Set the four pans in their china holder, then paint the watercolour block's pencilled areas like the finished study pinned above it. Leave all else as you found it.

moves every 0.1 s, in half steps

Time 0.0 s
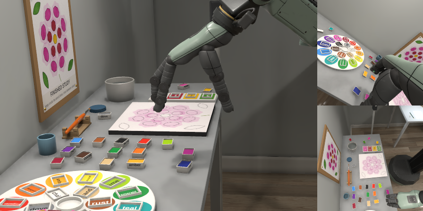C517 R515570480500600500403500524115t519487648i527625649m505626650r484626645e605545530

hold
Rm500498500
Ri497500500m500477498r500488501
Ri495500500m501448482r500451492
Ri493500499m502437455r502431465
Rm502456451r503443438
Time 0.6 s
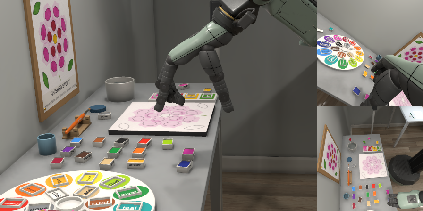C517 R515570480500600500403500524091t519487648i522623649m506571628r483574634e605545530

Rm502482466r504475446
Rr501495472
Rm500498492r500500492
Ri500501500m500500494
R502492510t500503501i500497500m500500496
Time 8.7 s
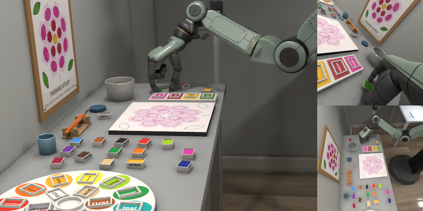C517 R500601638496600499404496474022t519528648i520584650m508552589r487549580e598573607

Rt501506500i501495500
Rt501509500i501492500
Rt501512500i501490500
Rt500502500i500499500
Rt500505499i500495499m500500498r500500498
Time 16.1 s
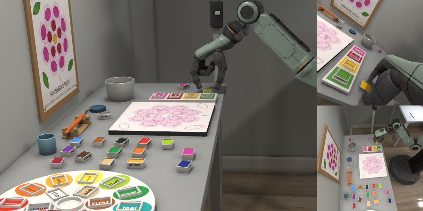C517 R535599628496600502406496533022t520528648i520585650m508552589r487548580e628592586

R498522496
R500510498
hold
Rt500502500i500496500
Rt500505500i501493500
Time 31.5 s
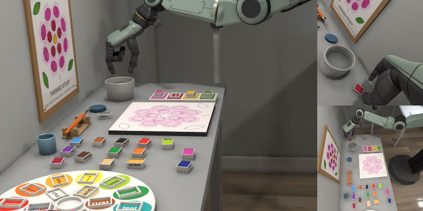C517 R465589656494599513402496481023t520527648i520585650m508553590r487548580e572538617

hold
R500518498
R500536498
R500546496
R498546496
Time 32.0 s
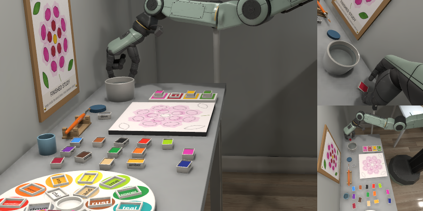C517 R465596656494599513402496481023t520527648i520585650m508553590r487548580e572539616

R498540498
R498526498
R500512500
hold
Ri500498500
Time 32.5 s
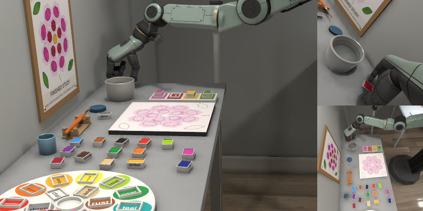C517 R464601655493599513402496481022t520527648i520585650m508553590r487548580e572538616

R500504500t500504501i501494500
Rt500507500i501491500
Rt500510500i501490500
Rt500512500i501495500
Rt500504500i500495500
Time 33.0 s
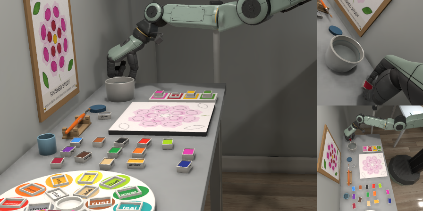C517 R465601655494599513402496481010t519535649i521575651m508553590r487548580e572538616

Rt500500499i500497499
Rt501503498i501492498m500500498r500500498
Rt502508498i502490497m500499496r500500496
Rt502510498
R500500500i501491498m500500496r500500496
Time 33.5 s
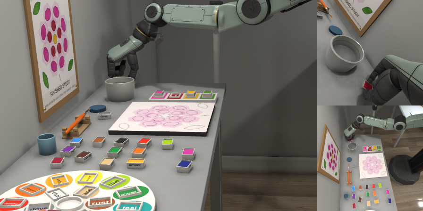C517 R464601655493599513402496481009t519535648i522573650m508552586r487548576e572538616

R500484500t502510498m500500496r500500497
R500466500i501490497m500500496r500500497
R500452500m500500496r500501497
R500450500t501507499i501493498m500500496r500501497
R500468500t500505499i500497499m500500497
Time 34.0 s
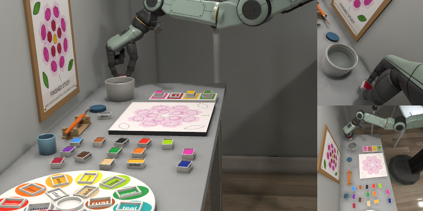C517 R464591655493599513402496481009t520534649i521573650m508553580r487549571e572539616

Rm500501499r500502499
Rr500501500
Rt501505499i501495499m500500501
R502496498
R508482494
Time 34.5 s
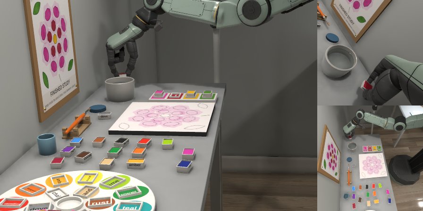C517 R465590655493599513402496481010t520534649i521574650m508553580r487550570e572539616

R517470487498502496500
R533470474496506492500
R546476464494510490500t501506499i501494498r500500501
R554484455494512490500t501507498i501493498m500500499r499500500
R557492447493514488500t501508498i501492498m500501498r500501498
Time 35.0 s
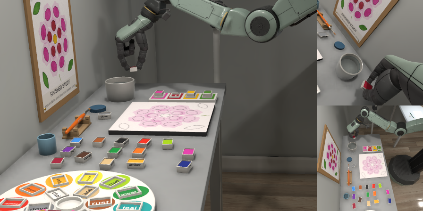C517 R476584646500600509401501489009t520535649i521573650m508553579r486550571e577551612

R563500439495518486500t501510498i501491498m500501497
R563506435498520490500t501510498i501490497r500501498
R563510431500520494500
R563512429502518498500m500500499r500500499
R563512429504518504500
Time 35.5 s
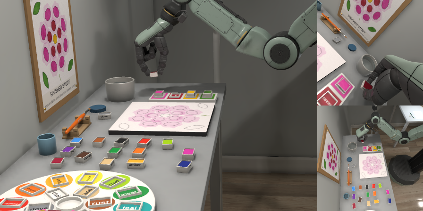C517 R494585628505600508400505507009t520535649i521573650m508554576r486551568e588569599

R563512431506520506500
R561518433508518508500
R559528435508516510500
R542534454506510506500
R521536477502504502500
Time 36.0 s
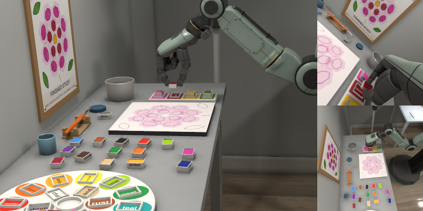C517 R508591613499599515402496521009t520535649i521573650m508554576r486551568e606584584

R506526492t501509498i501492498
Rt501506499i501495499
Rt500504499i500496499m500500502r500500501
Rm500499503r500499502
Rm500499503r500499503
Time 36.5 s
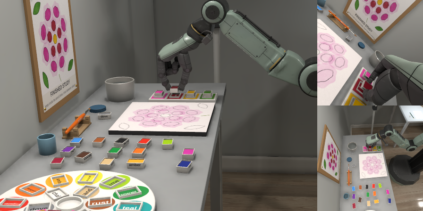C517 R508594613499599514402496521010t519534649i521573651m508553578r487551569e608586583

R500504502m500500502
R500508502
R500510500
R500510500
R500510500
